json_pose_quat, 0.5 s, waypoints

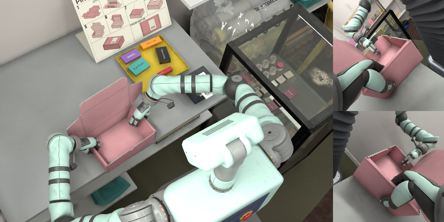R 467 6 883, 0 2 -100, -16 99 2, 25, tips 12 22 104, 14 59 106, 3 60 105. L 444 232 886, 0 -5 -100, -11 99 -5, 4, tips 14 -35 103, 18 -52 104, 2 -51 105. Base. Camera -184 380 2340, 39 -30 -87, -50 -86 7
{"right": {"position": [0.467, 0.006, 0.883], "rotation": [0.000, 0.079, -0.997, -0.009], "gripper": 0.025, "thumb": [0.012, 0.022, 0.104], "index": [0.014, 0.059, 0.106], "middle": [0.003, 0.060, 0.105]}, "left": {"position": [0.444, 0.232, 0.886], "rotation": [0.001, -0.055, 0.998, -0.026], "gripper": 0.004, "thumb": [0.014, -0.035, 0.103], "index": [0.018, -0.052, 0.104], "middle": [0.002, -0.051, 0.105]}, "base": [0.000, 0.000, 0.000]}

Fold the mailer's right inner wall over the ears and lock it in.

{"right": {"position": [0.468, 0.005, 0.879], "rotation": [-0.004, 0.080, -0.997, 0.021], "gripper": 0.000, "thumb": [0.017, 0.061, 0.085], "index": [0.016, 0.031, 0.094], "middle": [0.004, 0.047, 0.101]}, "left": {"gripper": 0.000, "thumb": [0.015, -0.051, 0.096], "index": [0.017, -0.041, 0.101], "middle": [0.004, -0.041, 0.100]}}
